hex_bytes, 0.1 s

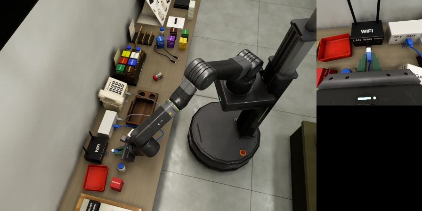R -200 1188 468, -71 68 16, 22 0 98, 14. Base. Camera 1253, 0 85 53, 100 0 0

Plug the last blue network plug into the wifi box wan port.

8007FE8117F27DA80CF4E800800800
